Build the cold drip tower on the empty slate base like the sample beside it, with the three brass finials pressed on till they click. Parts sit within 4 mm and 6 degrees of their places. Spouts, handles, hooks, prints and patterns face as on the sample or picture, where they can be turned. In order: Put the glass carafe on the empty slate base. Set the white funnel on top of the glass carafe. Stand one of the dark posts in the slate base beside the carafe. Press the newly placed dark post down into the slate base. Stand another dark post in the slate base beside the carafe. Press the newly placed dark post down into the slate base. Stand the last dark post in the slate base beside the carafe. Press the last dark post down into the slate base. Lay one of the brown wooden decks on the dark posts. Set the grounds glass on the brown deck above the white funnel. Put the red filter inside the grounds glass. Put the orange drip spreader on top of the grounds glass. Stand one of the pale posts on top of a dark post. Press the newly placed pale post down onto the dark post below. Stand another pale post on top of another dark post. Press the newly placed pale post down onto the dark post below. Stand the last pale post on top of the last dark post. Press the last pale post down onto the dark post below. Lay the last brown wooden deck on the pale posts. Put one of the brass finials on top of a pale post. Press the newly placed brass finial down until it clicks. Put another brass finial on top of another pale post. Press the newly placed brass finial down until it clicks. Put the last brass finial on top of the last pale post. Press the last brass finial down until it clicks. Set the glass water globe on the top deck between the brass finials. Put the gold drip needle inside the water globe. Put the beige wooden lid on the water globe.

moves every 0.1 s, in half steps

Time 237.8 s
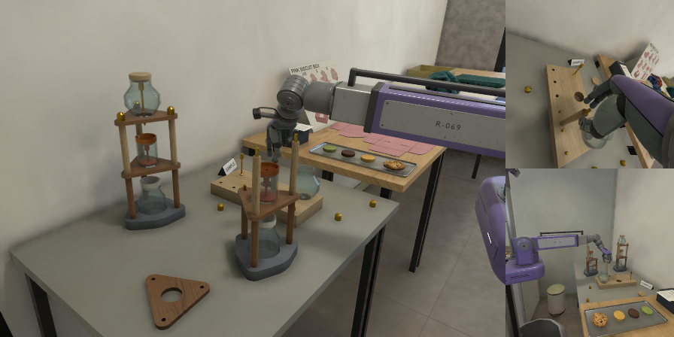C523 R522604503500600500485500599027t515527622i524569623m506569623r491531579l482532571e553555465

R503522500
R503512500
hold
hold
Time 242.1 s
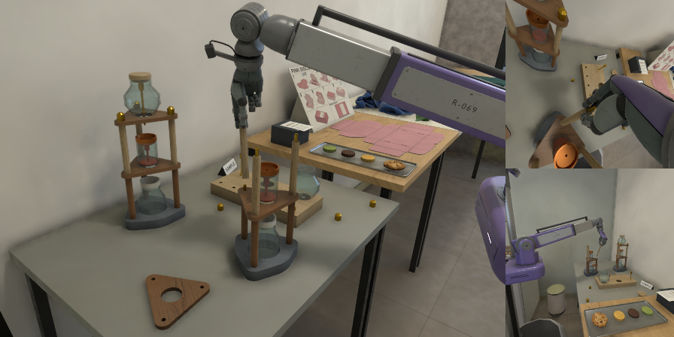C523 R500571471508594466486535593009t515535622i524559622m506560623r492529564l483531557e527521456

R503500500t500507498i500498500
R503504500501502501500t500509497i499497499m500494497
R503510503502502504500t500512496i499495499m500492497
R503514503502500504500
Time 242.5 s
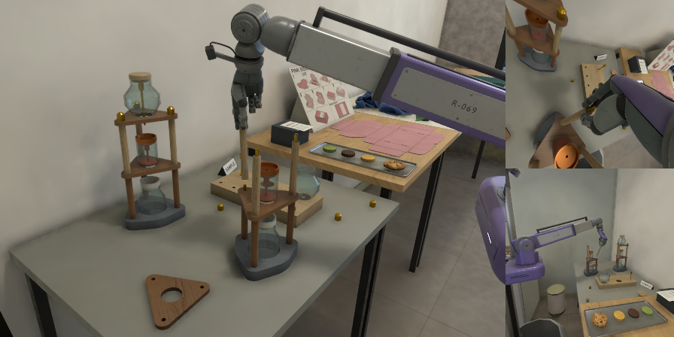C523 R500572471506594467486534593009t515535621i524558622m506560623r492529564l483531557e527522456

R503514503502500504500
R503510500t500511496i499496499m500493497
R501508499t500508497i499498499m500494497
R501504496t500507498i499499500m500495498
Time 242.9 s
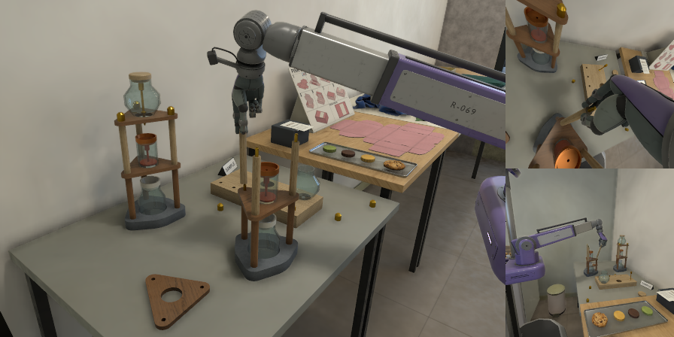C523 R500575471505594467486533593009t515535622i524558622m506560623r492529564l483531557e528525455

R503500494t500505498m500496498r499500499l500500502
R504496493i500499500r499500500
R504496493r499500501l501501503
R505494488504500501500t500507498
